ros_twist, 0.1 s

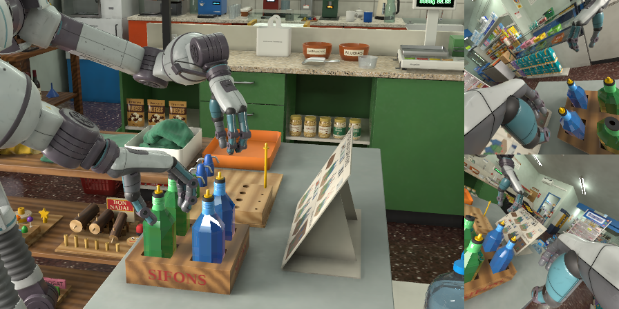R 480 -446 255, 30 11 -95, 89 32 32, 49, tips 22 23 153, 30 93 154, 6 93 154. L 624 -110 283, 2 -1 -100, -50 87 -2, 30, tips 21 -33 153, 33 -83 155, 9 -83 155. Camera 538 -1571 743, 6 95 -32, 100 -6 1

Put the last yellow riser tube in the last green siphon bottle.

right_twist: {linear: {x: 0.000, y: 0.000, z: 0.000}, angular: {x: 0.00, y: 0.00, z: 0.00}}
right_gripper: {position: 0.050}
right_thumb: {thumb_x: 0.000, thumb_y: 0.000, thumb_z: 0.000}
right_index: {index_x: 0.000, index_y: 0.000, index_z: 0.000}
right_middle: {middle_x: 0.000, middle_y: 0.000, middle_z: 0.000}
left_twist: {linear: {x: 0.101, y: 0.213, z: 0.016}, angular: {x: 0.06, y: -0.03, z: -0.03}}
left_gripper: {position: 0.030}
left_thumb: {thumb_x: 0.000, thumb_y: 0.000, thumb_z: 0.000}
left_index: {index_x: 0.000, index_y: 0.000, index_z: 0.000}
left_middle: {middle_x: 0.000, middle_y: 0.000, middle_z: 0.000}
